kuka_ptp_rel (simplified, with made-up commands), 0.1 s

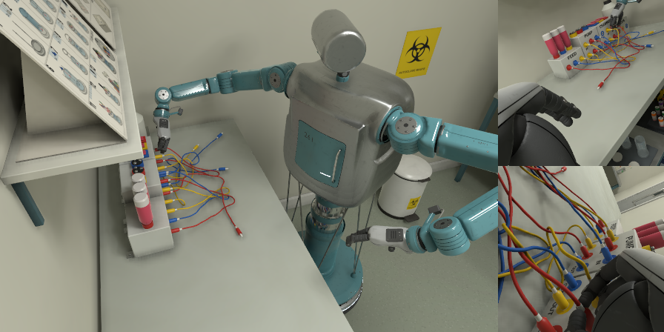R joints 12 68 0 71 111 -68 -101, 459 -538 93, 37 -6 -93, 38 92 9, 0, tips 19 38 105, 19 56 107, 7 44 66. L joints 63 107 -76 124 141 -48 -56, 291 328 179, -18 -34 -92, -64 75 -15, 96, tips 15 12 123, 21 -106 124, 4 -106 125. Torso joints 303. Base. Camera 954 572 978, -51 -58 -64, -75 66 0

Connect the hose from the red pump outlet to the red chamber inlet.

R: PTP_REL {A1 1.39, A2 -0.34, A3 -0.82, A4 -0.83, A5 -0.55, A6 -0.30, A7 -0.10}
R: GRIP(0.2)
L: PTP_REL {A1 -0.02, A2 -0.06, A3 0.06, A4 0.01, A5 -0.07, A6 0.02, A7 0.12}
SET_base({forward -0.3, left 0.2, turn_left -0.02})
